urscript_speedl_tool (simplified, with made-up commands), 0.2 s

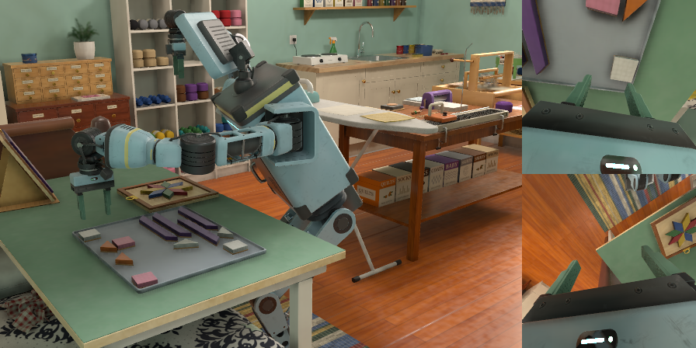R -328 258 2296, 0 100 0, 29 0 -96, 110. L -480 564 1547, 0 100 0, -85 0 -53, 61. Base. Camera 1455, 0 28 96, 100 1 0

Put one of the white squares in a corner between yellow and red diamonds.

right: speedl(in_tool([0.000, 0.000, 0.000, 0.00, 0.00, 0.00]), a=5)
right: rq_move(0)
left: speedl(in_tool([0.063, 0.094, 0.050, 0.01, 0.00, -0.20]), a=5)
left: rq_move(114)
set_base([0.000, 0.000, 0.00])
